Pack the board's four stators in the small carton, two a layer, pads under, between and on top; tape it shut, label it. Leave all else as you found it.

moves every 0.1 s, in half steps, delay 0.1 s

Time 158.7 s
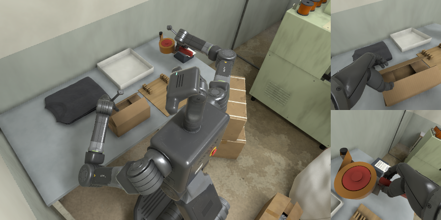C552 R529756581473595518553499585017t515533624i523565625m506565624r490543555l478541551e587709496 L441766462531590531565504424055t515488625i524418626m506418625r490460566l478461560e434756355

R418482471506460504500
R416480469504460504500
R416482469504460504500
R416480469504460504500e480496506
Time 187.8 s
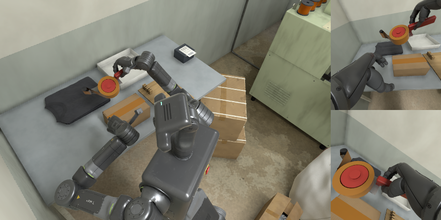C552 R451732491466594504431472567017t513534624i523566625m506565625r490543555l478541551e535752462 L460741416517588545585510449064t515492625i524414625m506414625r490459566l479461560e423735329

R536494536474526520500 L498472500e498482512
R532496530476524518500 Le500496504
R526494524480518516500
R516494514488512510500
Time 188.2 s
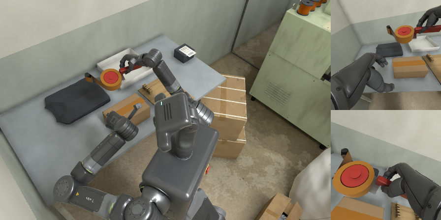C552 R457732498455589495446477581017t514534624i523566625m506565625r490543555l478541551e538755460 L459738417517588545585510449064t515492625i524414625m506414625r490459566l479461560e423732330

hold
R502494498498502502500
hold
Rt508527488
hold
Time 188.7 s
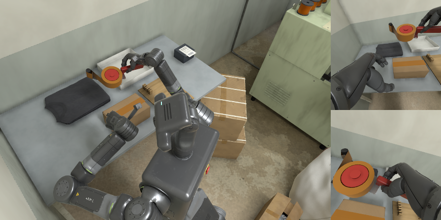C552 R457732499453588495449478583017t514534624i523566625m506565625r490543555l478541551e538755460 L459738417517588545585510449064t515492625i524414625m506414625r490459566l479461560e423733330

hold
R504494496 L500496496
L500496494
R504494494498500504500
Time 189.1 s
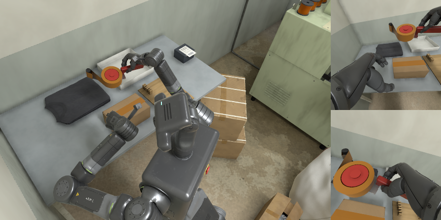C552 R458732499453588495448478583017t514534624i523566625m506565625r490543555l478541551e538755460 L459738417517588545585510449064t515492625i524414625m506414625r490459566l479461560e423733330

hold
R502494496
hold
hold
B499495495
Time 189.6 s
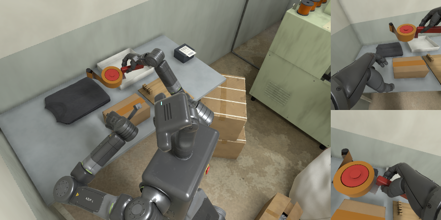C552 R458732498452588494449478583017t515534624i523566625m506565625r490543555l478541551e538756459 L459738416517588545585510449064t515492625i524414625m506414625r490459566l479461560e423733330

B498486487
B497476478
B496466470
Rt508527488 B494458462
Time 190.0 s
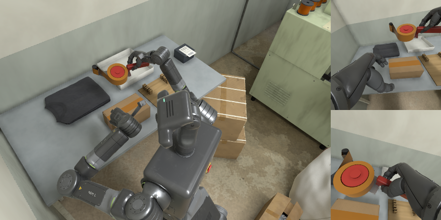C552 R471731508452588497453477586017t515534624i523566625m506565625r490543555l478541551e549756465 L468738426520587545582510444064t515492625i524414625m506414625r490459566l479461560e427733343

B492451456
B491447452
B491444450
B491443448
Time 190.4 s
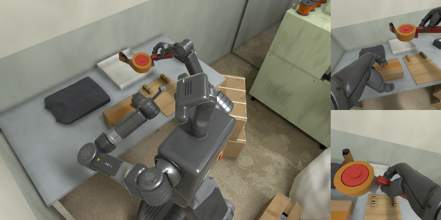C552 R508732532452588503466478591017t516534624i523566625m506565625r490543555l478541551e579756478 L494738451525588541574510433064t515492625i524414625m506414625r490459566l479461560e441732373

B491444449
B492448452
B493453457
B494459462
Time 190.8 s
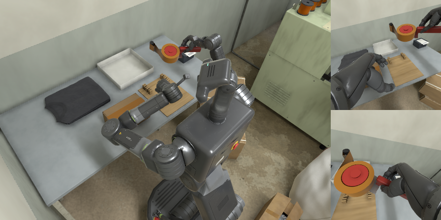C552 R548732550453588510479478595017t516534624i523566625m506565625r490543555l478541551e611756486 L523738472531588537564510423064t515492625i524414625m506414625r490459566l479461560e459733402

B495467470
B497476478
B498486487
hold
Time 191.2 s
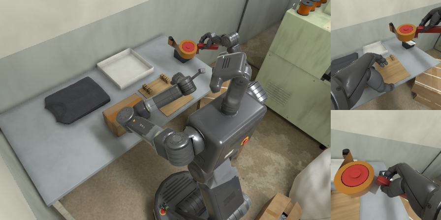C552 R569732556454588513486478596017t516534624i523566625m506565625r490543555l478541551e626756488 L538738480533588535558510419064t515492625i524414625m506414625r490459566l479461560e469733414

hold
hold
hold
hold
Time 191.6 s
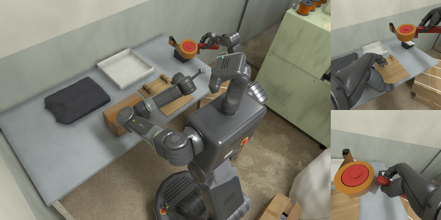C552 R567731555454588514485478596017t516534624i523566625m506565625r490543555l478541551e626756488 L537738479534587535558510419064t515492625i524414625m506414625r490459566l479461560e469733415

R508496500500500502500
hold
hold
hold
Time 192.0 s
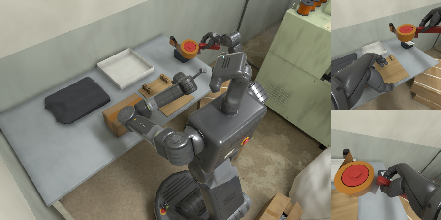C552 R569732556454588514485478596017t516534624i523566625m506565625r490543555l478541551e627756488 L538738480533588535558510419064t515492625i524414625m506414625r490459566l479461560e470733415

R500496496 L498500496
R500506496e504508500 L500508498e516534502
R502520498e506522502 L502522498e528566502
R500536498e504538504 L502538496e534590502
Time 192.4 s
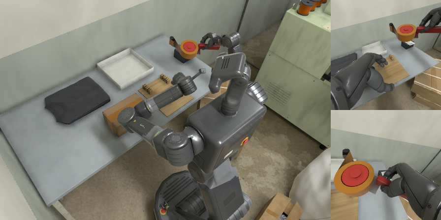C552 R568734556454588514485478596017t516534624i523566625m506565625r490543555l478541551e627758488 L537740480534588535558510419064t515492625i524414625m506414625r490459566l479461560e472739415

R500546498e504546502 L500548496e530594500
R498556496e506554496 L498558498e530598496
R500554496e504552498 L498556498e528590496
R500546496e502550500 L498552498500500500500e524580500
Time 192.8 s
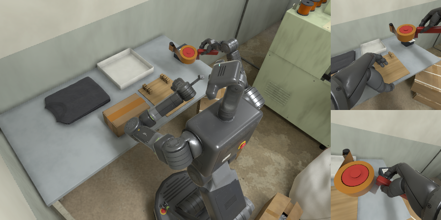C552 R568746556454588513485478596017t516534624i523566625m506565625r490543555l478541551e629768488 L537752480534588535558509419064t515492625i524414625m506414625r490459566l479461560e478758414

R500540496e502544506 L500544496e522570506
R500540496498500502500e502544508 L500542496e522568508
R500542498e502546506 L500544498e522570508
R500540498e502546506 L500544498e524570506
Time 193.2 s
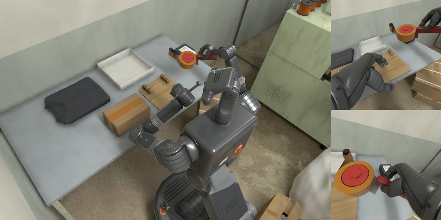C552 R568755556454588513485478597017t516534624i523566625m506565625r490543555l478541551e629777488 L537761480534588534558509419064t515492625i524414625m506414625r490459566l479461560e481772415

R500540498e502546504 L500544498e524570508
R500538496t505527488m499493497e502546506 L500542496e526570508
R500536496e504546508 L500540496e532572510
R500528496e504540512 L500532496e536568516
